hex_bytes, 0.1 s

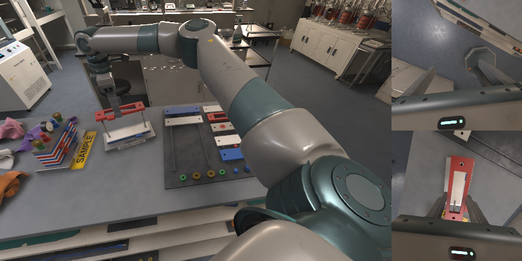R -319 413 574, 0 100 0, 43 0 -90, 55. L -500 196 -103, 1 100 0, 73 -1 69, 128. Base. Head -43 42. Camera 576, 0 68 74, 100 0 0

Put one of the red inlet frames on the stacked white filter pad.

8007F6850800800800AA6800800800800800800000800800800800800
